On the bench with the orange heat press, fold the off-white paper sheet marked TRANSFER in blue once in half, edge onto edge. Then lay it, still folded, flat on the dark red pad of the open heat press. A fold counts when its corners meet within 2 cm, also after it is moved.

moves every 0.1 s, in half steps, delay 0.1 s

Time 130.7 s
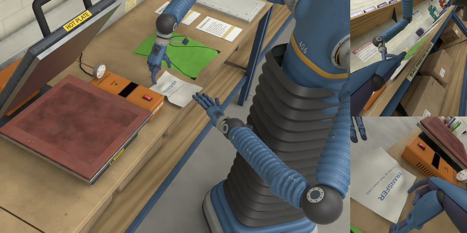C542 R520812659523595520445529422062t515487641i515594643m507534580r491532570e573743777 L571824598481589542537546419031t562380584i527339611m504327618r482337613e634754449

hold
Ri499505500
L505506503502498502500
Ri499506500 L510522508505492503500e537560509
L515536511507488505500e563590516
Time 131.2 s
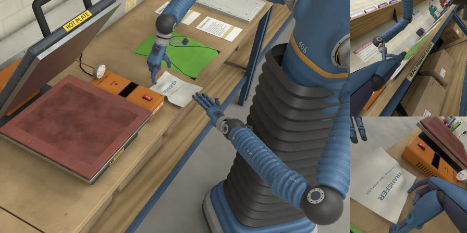C542 R520812659523595520445529422062t515487641i515594642m507534580r491532570e573743777 L571827599479588543539547421031t562380584i527339611m504327618r482337613e638760449

L515540513509486506500e576602523
L513540514509486506500
Ri499506499 L512542516509486506500
L508540517510486508500
L506538519510486508500
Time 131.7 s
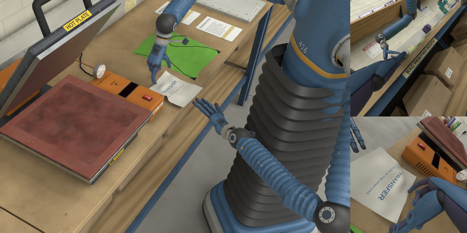C542 R520812659523595520445529422062t515487641i515595642m507534580r491532570e573744777 L574837603470583547545556431031t562380584i527339611m504327618r482337613e658785457

L502536520510486508500
L499532523510488508500
L494524522508490509500
Ri500506500 L486510519
L481494516502496502500
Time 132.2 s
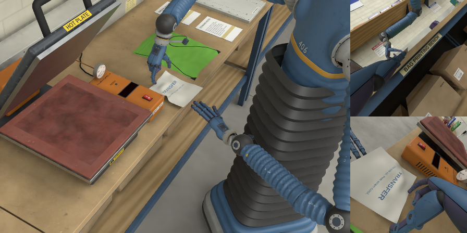C542 R520812659523595520445529422062t515487641i515595642m507534580r491532570e573744777 L572845609461577550548563439031t562380584i527339611m504327618r482337613e672803469

L482480512
L486472509
L485466507
L484464510
L484462512
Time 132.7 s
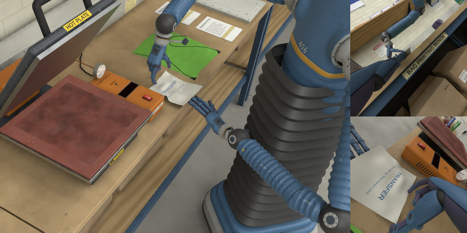C542 R520812659523595520445529422062t515487641i515595642m507534580r491532570e573744777 L567838612460577550549564440031t562380584i527339611m504327618r482337613e667803471

L482460512
Ri499507500 L482460512
L480462512
L478464513
L476468513
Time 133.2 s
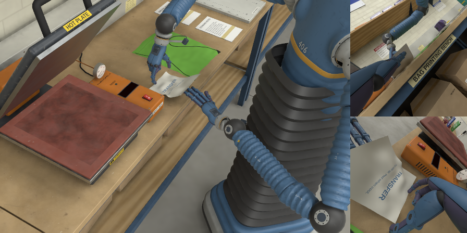C542 R520812659523595520445529422062t515487641i515595642m507534580r491532570e573744777 L562830615460577550549564440031t562380584i527339611m504327618r482337613e660802472

L475472516
Ri498507500 L473478516
L473484516
L473488516
L475492516
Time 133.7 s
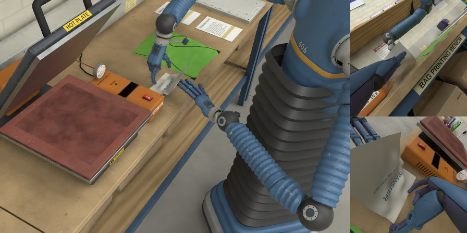C542 R520812659523595520445529422062t515487641i515595642m507534580r491532570e573744777 L554824620460577550549564440031t562380584i527339611m504327618r482337613e651802475

Ri499507500 L478494513
hold
hold
L502498498
hold
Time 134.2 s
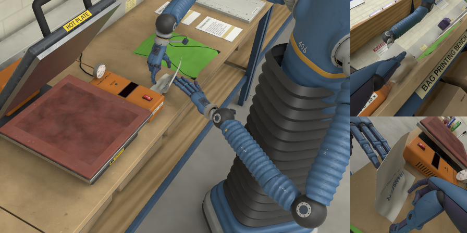C542 R520812659523595520445529422062t515487641i515595642m507534580r491532570e573744777 L551824622460577550549564440031t562380584i527339611m504327618r482337613e646802477

hold
hold
hold
Ri500507500
hold
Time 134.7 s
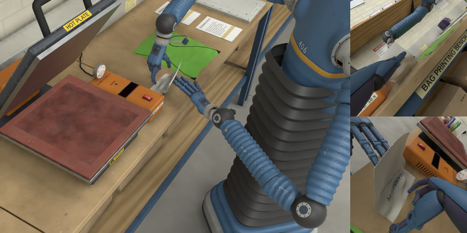C542 R520812659523595519445529422062t515487641i515596642m507534580r491532570e573744777 L551824622460577550549564440031t562380584i527339611m504327618r482337613e646802477

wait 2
L498492500506500507500
L492486502513500512500
L489486504515500511500
L487488507512500510500
L484490510508500507500
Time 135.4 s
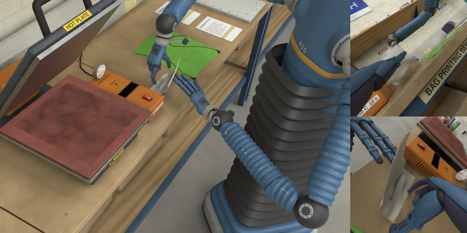C542 R520812659523595519445529422062t515487641i515596642m507534580r491532570e573744777 L548821624455569556543572446031t562380584i527339611m504328618r482337613e650806480

L484492512505500505500
Ri499507499 L484490510505500505500
L483492508507500505500
L484492510507500505500
L486492509505500505500
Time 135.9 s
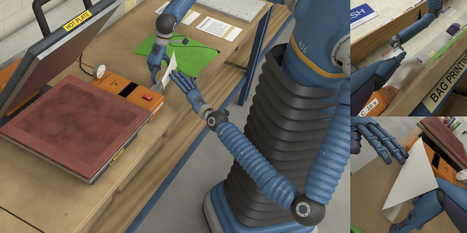C542 R520812659523595520445529422062t515487641i515596642m507534580r491532570e573744777 L543819627452564560540577450031t562380584i527339611m504328618r482337613e648809484

L491494506503500504500
hold
hold
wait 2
Ri500506500 L495492503505500505500
L488486509510500508500
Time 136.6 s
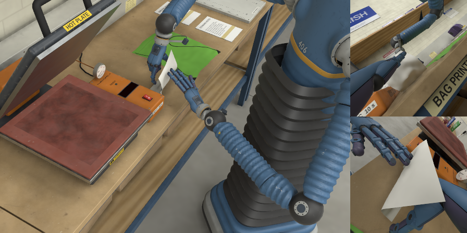C542 R520812659523595520445529422062t515487641i515596642m507534580r491532570e573744777 L541819628451562561539578451031t562380584i527339611m504328618r482337613e648810486

L484484513510500508500
L482484514510500508500
L482484514510500508500
L484484513510500508500
L484484512510498508500
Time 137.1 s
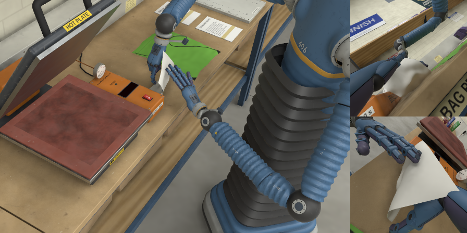C542 R520812659523595520445529422062t515487641i515596642m507534580r491532570e573744777 L536815632447553567533585459031t562380584i527339611m504328618r482337613e648815493

L486484511508498507500
L488482511505500505500
L488482509505500503500
L489484506505500503500
L491486506
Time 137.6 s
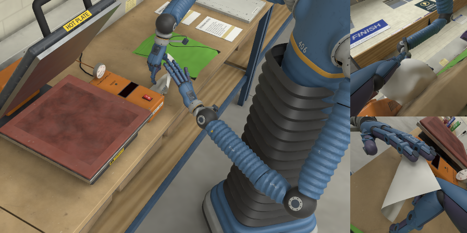C542 R520812659523595520445529422062t515487641i515596642m507534580r491532570e573744777 L532811635444546569529589464031t562380584i527339611m504328618r482337613e646817498

L497488505
Ri499505501 L500494502
hold
hold
hold
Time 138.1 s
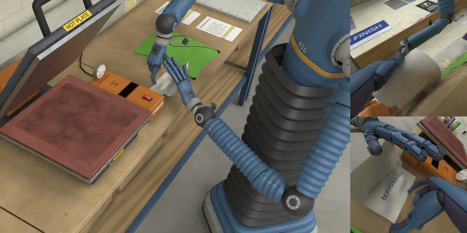C542 R520811659522595519445529422062t515487641i515595643m507534580r491532570e573744777 L531809636444545570528589465031t562380584i527339611m504328618r482337613e645817499

L504504501500502498500
Ri500506499 L507512503497506495500
L507514503495506495500
L507514503495506495500
L507514505496506493500
L507514503496508491500
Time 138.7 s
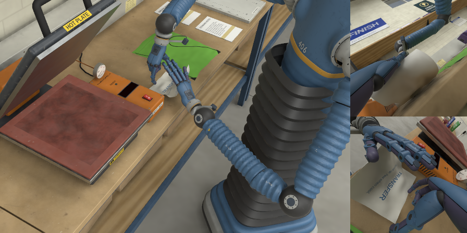C542 R520812659523595520445529422062t515487641i515596642m507534580r491532570e573744777 L532814637449550570530587461031t562380584i527339611m504328618r482337613e640813495

L509514502494508491500
L508514500492506491500
L511514502492506491500
L511514502492506489500
L511512502490506490500
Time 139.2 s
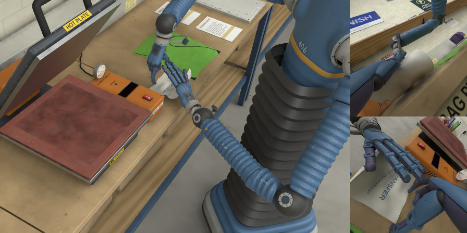C542 R520812659523595520445529422062t515487641i515596642m507534580r491532570e573744777 L535819638458558570535582454031t562380584i527339611m504328618r482337613e632805489

L508512500490506492500
Ri499505500 L506506499495504495500
hold
hold
hold
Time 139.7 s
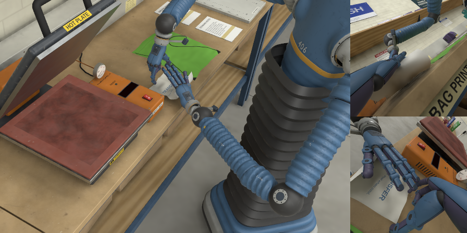C542 R520812659523595520445529422062t515487641i515596642m507534580r491532570e573744777 L536821638463563568537577448031t562380584i527339611m504328618r482337613e628800487

hold
hold
L505504497493504495500
Ri500505500 L507510492485508489500
L506512491483508487500
L508512490483508485500
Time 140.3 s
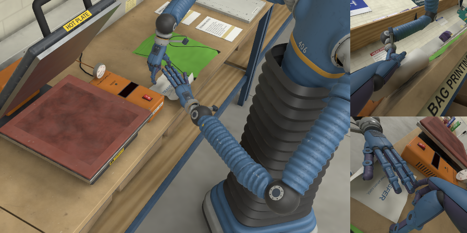C542 R520812659523595520445529422062t515487641i515596642m507534580r491532570e573744777 L537824637470571564539570441031t562380584i527339611m504328618r482337613e619791482

L509512492483508485500
L504512491480508484500
L499512496481508486500
L492508500483506489500
L489506504488504492500
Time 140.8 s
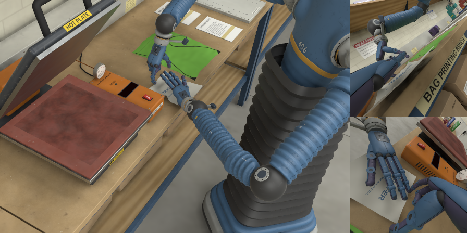C542 R520812659523595520445529422062t515487641i515595642m507534580r491532570e573744777 L538829635483583553543554428031t562380584i527339611m504328618r482337613e602769481

L489504504491502496500
L495500503
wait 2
Ri499505501
hold
L512490489496500501500
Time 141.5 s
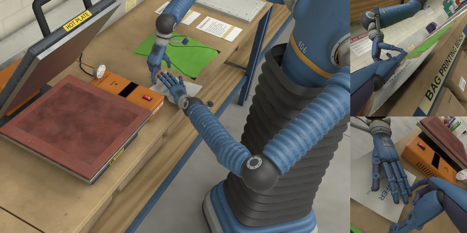C542 R520812659523595520445529422062t515487641i515595642m507534580r491532570e573743777 L536830636485586549543550425031t562380584i527339611m504328618r482337613e597764482

L529480472490496502500e511482475
L542470458486494503500e525482462
Ri500505499 L546468456484494503500
R502500502 L552470454486494503500
R502490502i500505499 L561476450488492502500
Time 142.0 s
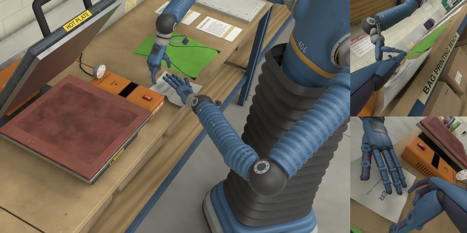C542 R520811659522595519445529422063t515487641i515595643m507534580r491532570e573743777 L543825628482589541545544423031t562380584i527339611m504328618r482337613e602761475

R502476500504504499500 L576484451493490504500
R500462500504514499500i500499500 L588492453499490504500
R496460503504524497500i500496500 L595500454503490504500e605548456
R495466503502532498500 L597502455505490503500e610544459
R493472504502536500500i500497500 L595506458505490503500e615540462
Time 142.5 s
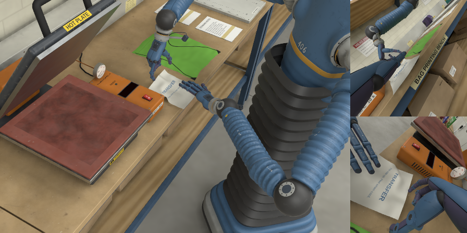C542 R520806659526595519438532428064t515487641i515598642m507534580r491532570e573742777 L563822615476591535551542425031t562380584i527339611m504328618r482337613e623769462

R493478504504538499500 L593510458505490503500e617536465
R494482501504538499500 L580526463502492502500
R495490497502536500500 L555548472502496502500
R495494495502536498500 L533564483
R496498493502538498500 L516570490500500500500
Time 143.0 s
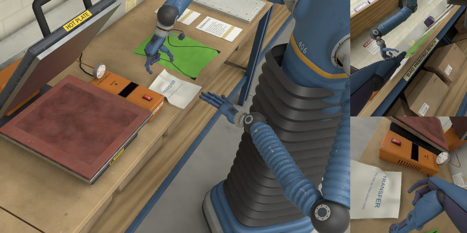C542 R518801659533594510416534456062t515487641i515595642m507534580r491532570e572742777 L584830604471589536555546431031t562380584i527339611m504328618r482337613e655780454

R498500490502538500500 L504566497
R498500490504536499500 L493556506
R498500490504536499500 L489538506
R498500490504538499500 L495518503
R500502490502538500500
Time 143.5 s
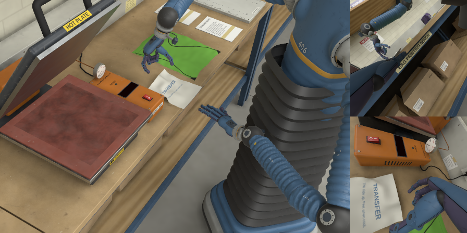C542 R517802657536593501408536485063t515487641i515595642m507534580r491532570e570744774 L584844605471589536555546430031t562380584i527339611m504328618r482337613e658786458

R500500490502536500500
R498500492502536500500
R498500490504536497500
R500502490504538497500e483510479
R500502490504538499500
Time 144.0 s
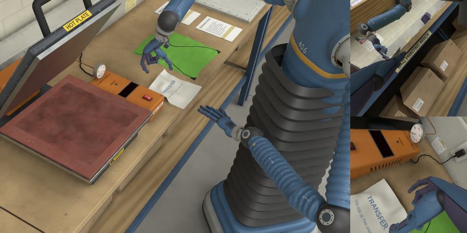C542 R516803654536593490409537518063t515487641i515595642m507534580r491532570e567747770 L584845605471589536555546430031t562380584i527339611m504328618r482337613e658787458

R498500492502536500500
R500502490502536500500
R500500492502530500500
hold
hold
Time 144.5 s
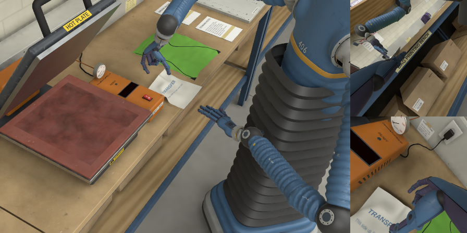C542 R515804652532593480421537548063t515487641i515595642m507534580r491532570e564750766 L584845605471589536555546430031t562380584i527339611m504328618r482337613e658786458

hold
Rt506503501i500504500m500500502
Rt539527501i502518498m499498519r500498509
Rt565562487i506543487m497535559r498509543
Rt561592463i510549479m497602558r494561569
Rt518601446i510544473m499629520r491618542
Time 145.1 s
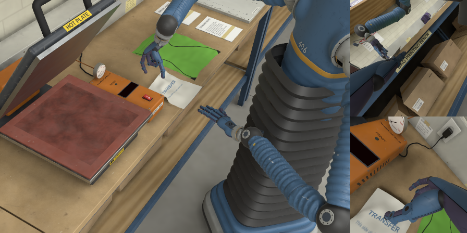C542 R515804652532593481421537548045t569526638i519626636m505546624r491532598e564750765 L584845605471589536555546430031t562380584i527339611m504328618r482337613e658786458

Rt482576455m501598483r492620497
Rt474540476i503511489r496574471
Rt488510495i499499502m500507494
Rt498492507i492474522m499472517r501494505
Rt494474514i487427536m499411518r503436528
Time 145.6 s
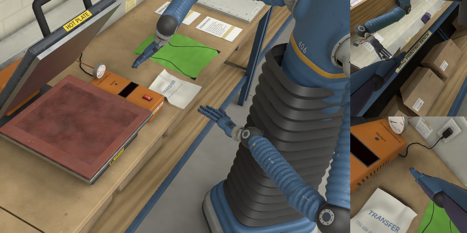C542 R515804652532593480421537548029t565618585i527660612m504665625r481662614e564750765 L584845605471589536555546430031t562380584i527339611m504328618r482337613e658786458

Rt481458514i490404528m501378474r508383502
Rt465446503i497414507m503404440r509387451
Rt464453493i500457497m503458441r506435436
hold
Rt491489496i500495498r501498489
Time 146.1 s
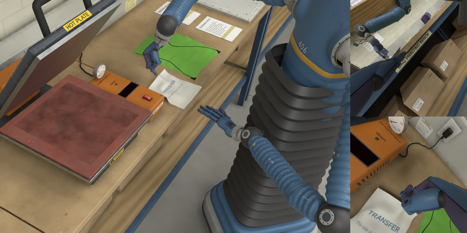C542 R515804652532593481421537548000t533560596i515550645m506535589r491532587e564750765 L584845605471589536555546430031t562380584i527339611m504328618r482337613e658786458

Rt497496498i500495498m500500497r500500493
R502506500r500501494
R502522500500498500500t498498499i500497499
R504532499i500497499
R504534499500496500500
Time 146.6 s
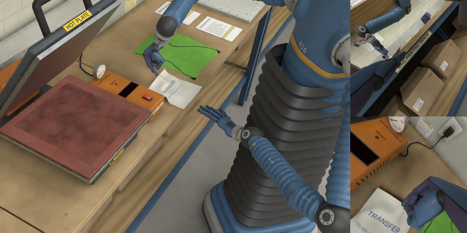C542 R515807652532593481420537547000t522547590i515544643m507534581r491531571e564752765 L584845605471589536555546430031t562380584i527339611m504328618r482337613e658786458

R502532500500498498500
R500526500
R500522500498500498500
R502520500497498496500
R505516497496500493500 L501496504500498500500
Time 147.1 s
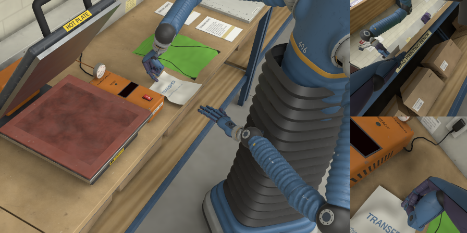C542 R515816652534592480420539546000t522547590i515542642m507534581r491531571e565754765 L584845605471589536555546430031t562380584i527339611m504328618r482337613e658786458

R514508491493500487500 L496496511
R522504489490500484500 L493498516500496500500e486514513
R524504489490500482500i499506503 L491498516
R520502490493500485500i499507503 L495498513
R513500493496500493500 L499496506500498500500
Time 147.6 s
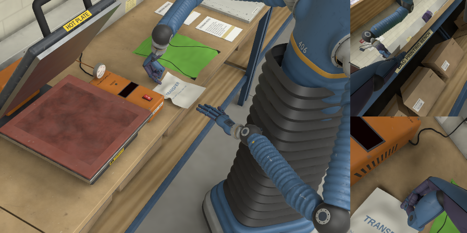C542 R519817650545585474426552542000t522547590i516537640m507534580r491531571e566755765 L582845608471589535557546432031t562380584i527339611m504328618r482337613e656789461

Ri498509504
hold
Ri498509504
Ri498510505
Ri498511505
Ri498512505 L491498506508500507500
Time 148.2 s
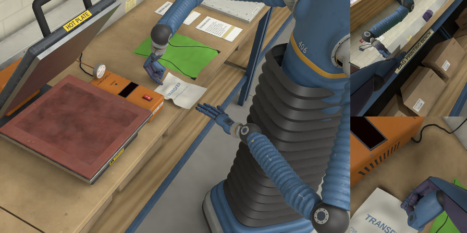C542 R519817649547584473427554542000t522547590i516538641m507534580r491531571e566755765 L582845609471589535558546432031t562380584i527339611m504328618r482337613e656790462

L475502517518500517500
Ri497513505 L470496523523500520500
Ri497514505 L472478520520500518500
Ri497515505 L476456513513500512500
L484440510
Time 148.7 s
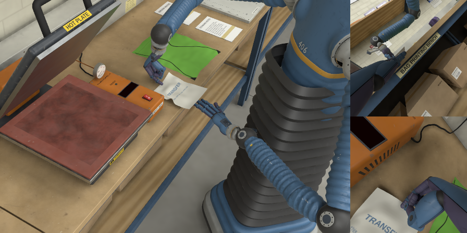C542 R519816649547584473427554542000t522547590i516539641m507534580r491531571e566756765 L575842614460578548551562440031t562380584i527339611m504328618r482337613e665800468

Ri497515505 L486432509
Ri497516506 L482432510498500498500
L472436514492500493500
Ri497517506 L461446516487500488500e376438493
L453460520483500485500
